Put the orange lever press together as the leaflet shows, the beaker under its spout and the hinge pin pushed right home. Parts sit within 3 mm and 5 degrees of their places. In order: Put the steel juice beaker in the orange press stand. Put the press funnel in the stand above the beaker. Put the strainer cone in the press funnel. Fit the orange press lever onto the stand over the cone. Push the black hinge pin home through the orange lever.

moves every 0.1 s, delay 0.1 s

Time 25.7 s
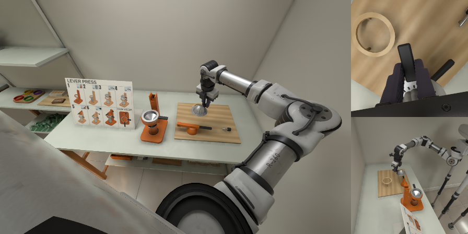C547 R541614378514599508563497423017e579551297

R446473463500529498500e484475507
R443476466500528498500e482488516
R440480469501528497500e477491522
R436486474501526497500
R434491479502525496500
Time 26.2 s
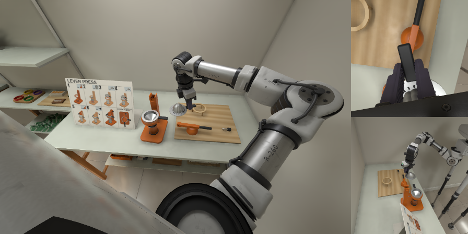C547 R516603362521598501523496403017e572544302

R433499487502522497500
R436507494502519497500
R447512501501514498500
R462512504501508499500
R480508503
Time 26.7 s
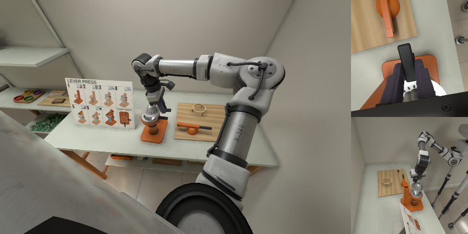C547 R485603356527596496487499401017e549538317

R493503501501501501500
hold
hold
R506502500499501498500
R511505499498502496500
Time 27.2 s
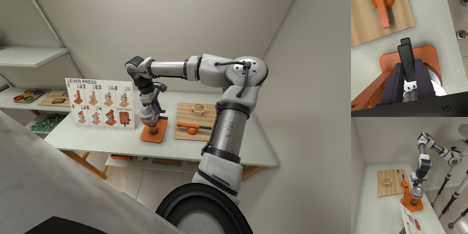C547 R480605357527596496484500401017e545539320

R509508499
R503509500
R500509500
R499507500
R499505500501500501500
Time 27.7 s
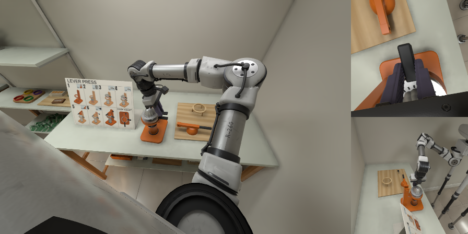C547 R482610357530595494482499402017e545541321

R498505500501500503500
R499507500501500506500
R500508500501500507500
R501507500501500507500
R501505500501500506500
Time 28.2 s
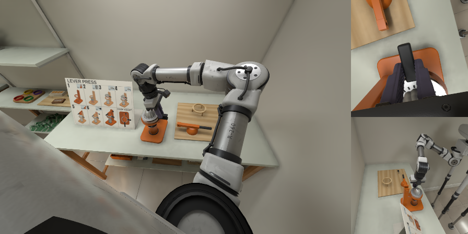C547 R482613357523597495482499402017e549543319

hold
R501501500
hold
hold
R500500500500500500510
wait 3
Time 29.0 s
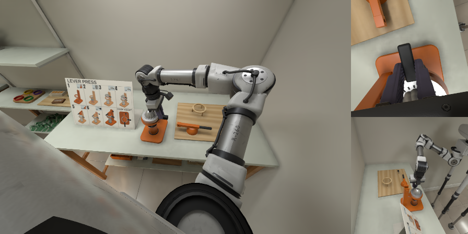C547 R482614357519598496482499402017e551544319

hold
hold
hold
hold
R498487501
R497476502500497500525e498494498
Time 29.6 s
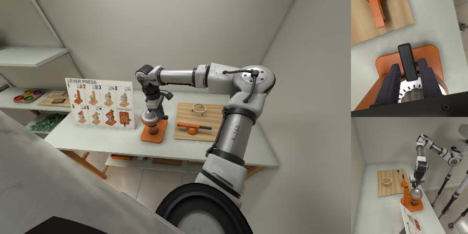C547 R482614357519598496482499402027e551544319

R502476506498488502500
R509487510496477505500
R514496513496471506500
R515501513497470506500
R514504512497470506500
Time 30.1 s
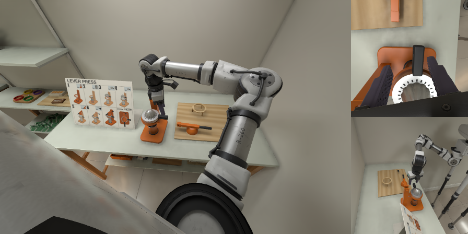C547 R486606362513599497520494402052e556546317

R513505511498469506500
R513505510499469505500
R512505509499469505500
R512505509499469505500
R511506509500469505500
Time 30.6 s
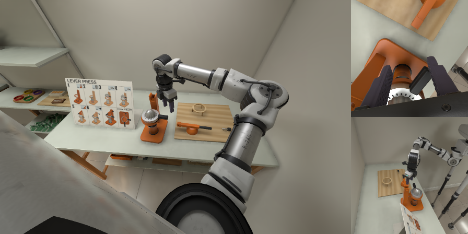C547 R493608367504600498568496427052e563554315

R512506508500469505500
R511506507501469505500e512518495
R512506507501469505500e513520494
R512507505502469505500
R512507504503469505500
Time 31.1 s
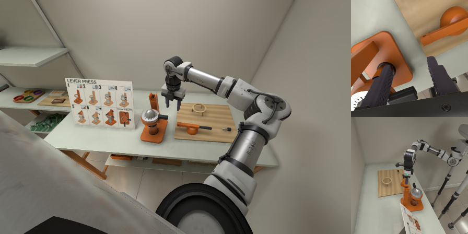C547 R499611370496600500596504474052e569563312

R511508503503469505500
R511508503503469505500
R511509502504469505500
R512509501505469504500
R512509499506469504500
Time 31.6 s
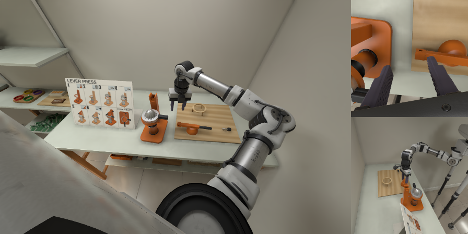C547 R504615372487599502597512523052e574569308

R511510498506469504500
R511510497506470504500
R511511497506470504500
R512511496507470504500
R512512494508470504500
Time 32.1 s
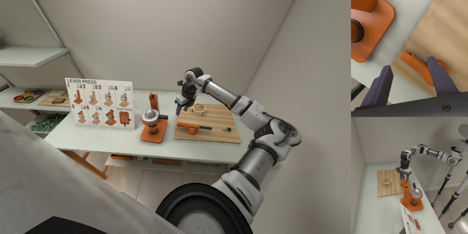C547 R510621370478598503566512574052e581579301

R512512493509470504500e510522484
R511512492509470504500
R512513491508472503500
R512513490507479502500
R511513490504486501500
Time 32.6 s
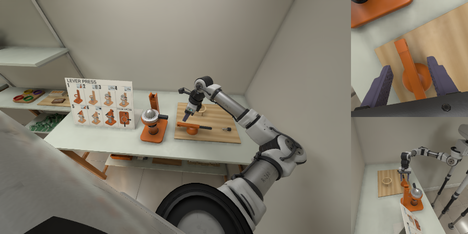C547 R516627366471595505523502597052e586589291

R507508494502493501500
hold
hold
hold
R500511499
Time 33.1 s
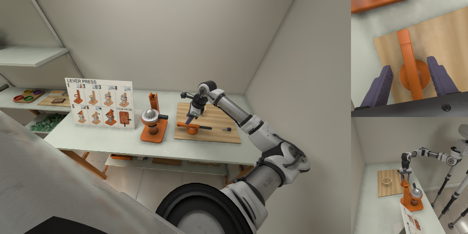C547 R518629365469595505517500599052e587591289

R499521498500500500484
R499526498
R499524499
R499520500
R499515500
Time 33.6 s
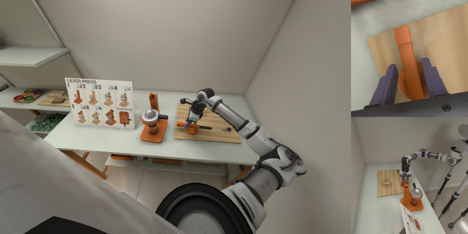C547 R518639364469595505517500599036e587595288

R500508500
R500503500
hold
hold
R500500500500500500464
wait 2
